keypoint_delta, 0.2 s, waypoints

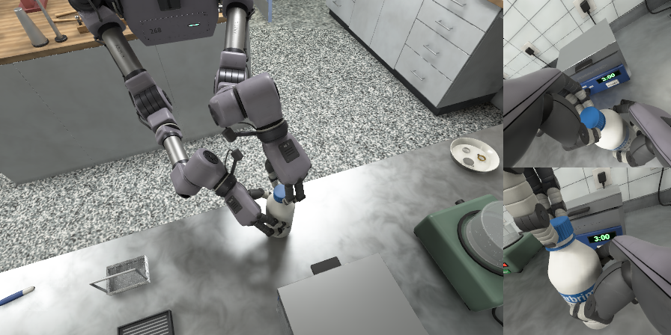R 45 644 330, 79 59 15, 19 0 -98, 64, tips 15 12 124, 24 91 128, 5 90 125, -12 43 56, -28 40 51. L 50 540 327, 0 100 1, -57 0 82, 31, tips 15 -24 124, 23 -70 125, 5 -70 125, -12 -43 56, -28 -40 51. Base. Camera 1634, -3 81 59, 100 3 0

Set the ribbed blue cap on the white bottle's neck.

R500500500504500485498500516t503541488i500488501m500472494r500500500l500500500 L501501501523500491476500504t501486497i500507499m500506498r500500500l500500500 B500500500
